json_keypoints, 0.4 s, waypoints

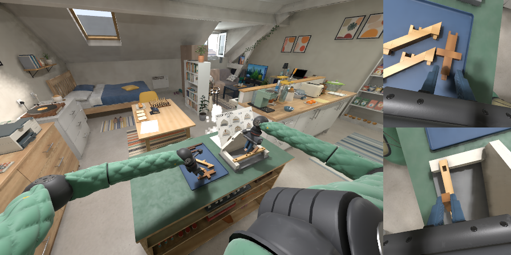R 448 -767 1003, 4 26 -96, 98 -18 -1, 15. L 534 -421 937, -9 -49 -87, -99 17 1, 34. Base. Camera 132 -63 1610, 68 -49 -54, -59 -81 0
{"right": {"points": [443.6, -797.9, 1119.2, 431.3, -763.3, 1003.6, 465.6, -769.7, 1003.3]}, "left": {"points": [545.2, -362.3, 1040.9, 507.8, -416.7, 937.2, 560.8, -425.9, 936.8]}, "base": [0.0, 0.0, 0.000]}

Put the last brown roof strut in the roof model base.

{"right": {"points": [448.1, -798.1, 1107.8, 443.7, -765.3, 992.0, 463.7, -769.1, 991.9]}, "left": {"points": [544.9, -362.1, 1041.0, 507.5, -416.5, 937.2, 560.4, -425.7, 936.9]}}
